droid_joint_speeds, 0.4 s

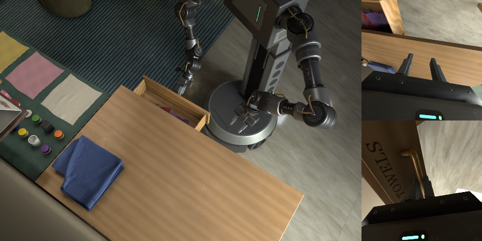R joints 28 21 -102 70 28 -31 -27, 459 -95 695, 68 30 -67, -62 -27 -74, 12. L joints 74 66 -120 133 -28 -55 -40, 392 341 945, 49 -4 -87, -18 97 -15, 44. Torso joints 879. Base. Camera 986 853 2482, -22 -40 -89, -85 53 -3

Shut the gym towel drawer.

[0.09, -0.17, 0.13, -0.30, -0.24, 0.11, 0.11, 1.00, 0.00, 0.00, 0.00, 0.00, 0.00, 0.00, 0.00, 0.60, 0.000, 0.000, 0.000, 0.000]
